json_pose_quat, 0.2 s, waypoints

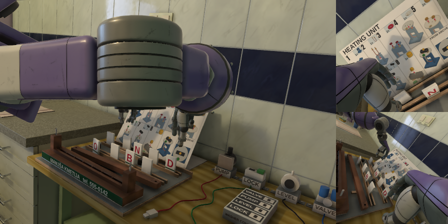R 491 -316 232, 16 17 -97, 67 71 23, 37, tips 15 20 124, 24 73 126, 6 72 125, -10 40 66. L 673 79 161, 0 0 -100, -100 -4 0, 37, tips 15 -20 125, 24 -73 126, 6 -72 125, -10 -40 66. Base. Camera -94 -699 446, 79 58 -21, 61 -79 11
{"right": {"position": [0.491, -0.316, 0.232], "rotation": [0.043, 0.368, 0.922, 0.109], "gripper": 0.037, "thumb": [0.015, 0.020, 0.124], "index": [0.024, 0.073, 0.126], "middle": [0.006, 0.072, 0.125], "ring": [-0.010, 0.040, 0.066]}, "left": {"position": [0.673, 0.079, 0.161], "rotation": [0.001, -0.721, 0.693, 0.002], "gripper": 0.037, "thumb": [0.015, -0.020, 0.125], "index": [0.024, -0.073, 0.126], "middle": [0.006, -0.072, 0.125], "ring": [-0.010, -0.040, 0.066]}, "base": [0.000, 0.000, 0.000]}

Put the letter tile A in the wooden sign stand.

{"right": {"position": [0.507, -0.296, 0.205], "rotation": [0.040, 0.295, 0.945, 0.137], "gripper": 0.036, "thumb": [0.014, 0.020, 0.124], "index": [0.024, 0.071, 0.125], "ring": [-0.009, 0.040, 0.066]}, "left": {"position": [0.696, 0.090, 0.131], "rotation": [0.005, -0.725, 0.689, -0.002], "gripper": 0.036, "thumb": [0.014, -0.020, 0.124], "index": [0.024, -0.071, 0.125], "ring": [-0.010, -0.041, 0.066]}}
